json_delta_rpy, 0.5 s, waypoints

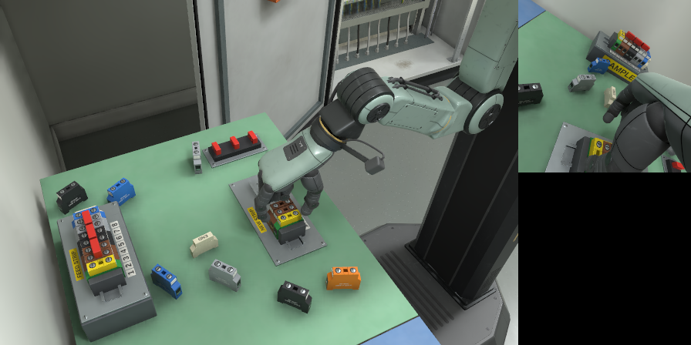R 538 4 90, 0 -1 -100, 96 -30 0, 37, tips 19 18 149, 19 94 150, 8 53 86, -14 48 78. Base. Camera 867 487 794, -34 -61 -72, -87 49 0

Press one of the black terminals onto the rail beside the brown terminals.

{"arm": {"position": {"x": 50.0, "y": 108.8, "z": -6.5}, "rotation": {"roll": 0.2, "pitch": 0.2, "yaw": -32.3}, "thumb": {"thumb_x": -0.5, "thumb_y": 0.2, "thumb_z": 0.0}, "index": {"index_x": 0.0, "index_y": -0.4, "index_z": 0.0}, "middle": {"middle_x": 0.0, "middle_y": 0.2, "middle_z": 2.6}, "ring": {"ring_x": 0.0, "ring_y": 0.0, "ring_z": 2.0}}}
